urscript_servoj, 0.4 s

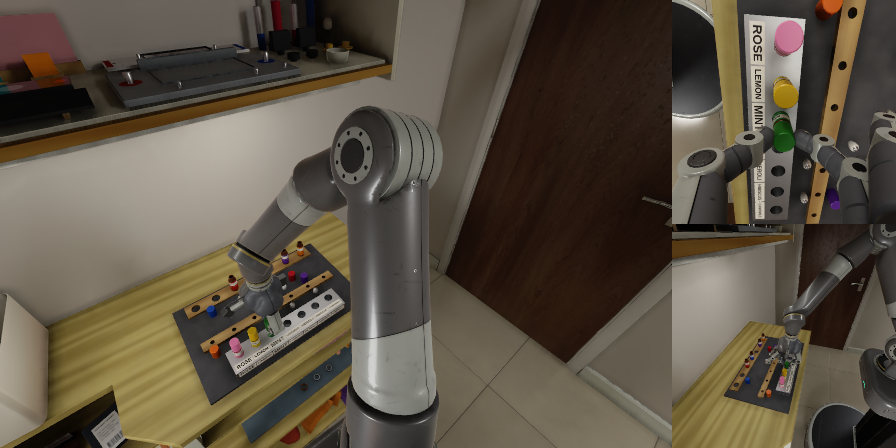R joints 39 30 45 126 -48 40 19, 503 1 103, 7 0 -100, 100 7 7, 18, tips 0 -22 176, 30 103 173, 0 19 178, -30 96 176. Torso joints 762. Base. Camera 11 109 841, 64 -42 -64, -56 -83 0
servoj([0.6826, 0.5156, 0.7822, 2.1954, -0.8453, 0.6950, 0.3329])
rq_move(225)
set_thumb([0.000, -0.022, 0.176])
set_index([0.030, 0.103, 0.173])
set_middle([0.000, 0.019, 0.178])
set_ring([-0.030, 0.096, 0.176])
set_torso([0.762])
set_base([0.000, 0.000, 0.0000])

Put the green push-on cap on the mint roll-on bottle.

servoj([0.6846, 0.5136, 0.7844, 2.1953, -0.8430, 0.6970, 0.3306])
rq_move(215)
set_thumb([0.000, -0.026, 0.176])
set_index([0.030, 0.104, 0.173])
set_middle([0.000, 0.023, 0.178])
set_base([0.000, 0.000, -0.0002])
